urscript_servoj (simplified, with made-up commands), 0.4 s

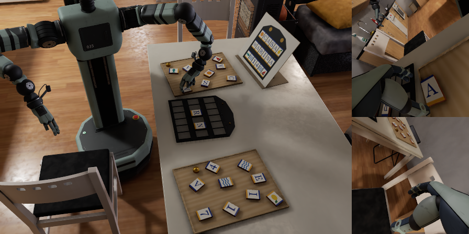R joints 151 78 21 128 43 12 -69, 427 -302 132, 0 0 -100, 94 34 0, 66, tips 13 0 105, 20 79 105, 5 79 105, -8 34 56. L joints 118 30 -48 102 -68 -25 -102, 330 395 53, 0 1 -100, -27 96 1, 67, tips 12 0 105, 20 -79 106, 5 -79 105, -8 -34 56. Torso joints 685. Base. Camera 1476 -164 1170, -63 27 -73, 39 92 0
right: servoj([2.6311, 1.3563, 0.3699, 2.2399, 0.7438, 0.2062, -1.1956])
right: rq_move(45)
right: set_thumb([0.013, 0.000, 0.105])
right: set_index([0.020, 0.079, 0.105])
right: set_middle([0.005, 0.079, 0.105])
right: set_ring([-0.008, 0.034, 0.056])
left: servoj([2.0567, 0.5301, -0.8404, 1.7818, -1.1868, -0.4441, -1.7795])
left: rq_move(44)
left: set_thumb([0.012, 0.000, 0.105])
left: set_index([0.020, -0.079, 0.106])
left: set_middle([0.005, -0.079, 0.105])
left: set_ring([-0.008, -0.034, 0.056])
set_torso([0.685])
set_base([0.000, 0.000, 0.0000])

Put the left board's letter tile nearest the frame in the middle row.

right: servoj([2.6317, 1.3570, 0.3698, 2.2411, 0.7444, 0.2072, -1.1955])
right: rq_move(44)
right: set_index([0.020, 0.080, 0.105])
left: servoj([1.9817, 0.4942, -0.8497, 1.7063, -1.2239, -0.5941, -1.9726])
left: rq_move(45)
set_base([0.000, 0.000, -0.0001])
